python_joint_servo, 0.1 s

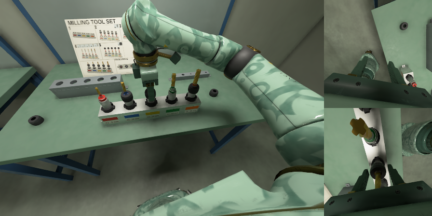R joints 99 23 -70 100 142 -139 -133, 499 -81 135, 0 0 -100, -99 12 0, 54. L joints 158 71 -119 107 -118 136 -146, 428 390 252, 0 -1 -100, 77 -64 0, 58. Torso joints 212. Base. Camera 195 -24 419, 59 -20 -78, -32 -95 0
right.servo_j([1.727, 0.402, -1.222, 1.746, 2.481, -2.434, -2.329])
right.gripper.move(0.054)
left.servo_j([2.765, 1.237, -2.072, 1.876, -2.059, 2.379, -2.540])
left.gripper.move(0.058)
torso.move(0.212)
base.move(0.000, 0.000, 0.000)

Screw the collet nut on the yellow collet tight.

right.servo_j([1.713, 0.397, -1.204, 1.749, 2.492, -2.463, -2.410])
left.servo_j([2.765, 1.237, -2.072, 1.877, -2.059, 2.380, -2.540])
